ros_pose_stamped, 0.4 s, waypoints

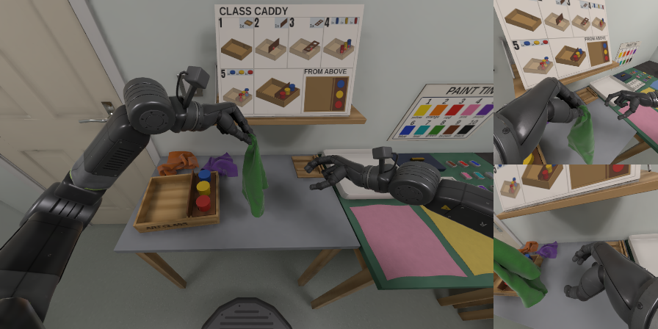R 439 -199 222, 6 76 -64, 100 -8 0, 55, tips 15 12 124, 24 82 125, 7 82 125, -10 41 66, -21 39 59. L 450 -6 362, -7 -67 -74, -96 25 -13, 0, tips 16 -39 126, 24 -49 125, 6 -47 126, -10 -43 56, -22 -42 51. Base. Head 0 42. Camera 93 -2 612, 72 0 -70, 0 -100 0
right_pose: {position: {x: 0.4395, y: -0.1990, z: 0.2222}, orientation: {x: -0.667, y: -0.613, z: -0.311, w: 0.286}}
right_gripper: {position: 0.0550}
right_thumb: {thumb_x: 0.0151, thumb_y: 0.0118, thumb_z: 0.1241}
right_index: {index_x: 0.0235, index_y: 0.0816, index_z: 0.1252}
right_middle: {middle_x: 0.0068, middle_y: 0.0820, middle_z: 0.1249}
right_ring: {ring_x: -0.0097, ring_y: 0.0407, ring_z: 0.0659}
right_little: {little_x: -0.0215, little_y: 0.0394, little_z: 0.0590}
left_pose: {position: {x: 0.4504, y: -0.0060, z: 0.3616}, orientation: {x: 0.551, y: -0.751, z: 0.268, w: 0.245}}
left_gripper: {position: 0.0000}
left_thumb: {thumb_x: 0.0155, thumb_y: -0.0385, thumb_z: 0.1258}
left_index: {index_x: 0.0237, index_y: -0.0495, index_z: 0.1254}
left_middle: {middle_x: 0.0064, middle_y: -0.0473, middle_z: 0.1258}
left_ring: {ring_x: -0.0098, ring_y: -0.0434, ring_z: 0.0556}
left_little: {little_x: -0.0220, little_y: -0.0420, little_z: 0.0506}
base: {forward: 0.0000, left: 0.0000, turn_left: 0.000}
head: {pan: -0.001, tilt: 0.732}

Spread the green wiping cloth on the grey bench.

right_pose: {position: {x: 0.4394, y: -0.1992, z: 0.2223}, orientation: {x: -0.667, y: -0.614, z: -0.311, w: 0.286}}
right_gripper: {position: 0.0549}
right_thumb: {thumb_x: 0.0150, thumb_y: 0.0125, thumb_z: 0.1243}
right_ring: {ring_x: -0.0097, ring_y: 0.0406, ring_z: 0.0656}
right_little: {little_x: -0.0213, little_y: 0.0395, little_z: 0.0591}
left_pose: {position: {x: 0.4505, y: -0.0058, z: 0.3616}, orientation: {x: 0.551, y: -0.751, z: 0.268, w: 0.245}}
left_thumb: {thumb_x: 0.0157, thumb_y: -0.0540, thumb_z: 0.1209}
left_index: {index_x: 0.0225, index_y: -0.0457, index_z: 0.1232}
left_middle: {middle_x: 0.0057, middle_y: -0.0420, middle_z: 0.1229}
left_ring: {ring_x: -0.0103, ring_y: -0.0430, ring_z: 0.0557}
left_little: {little_x: -0.0216, little_y: -0.0417, little_z: 0.0509}
base: {forward: 0.0000, left: 0.0001, turn_left: 0.000}
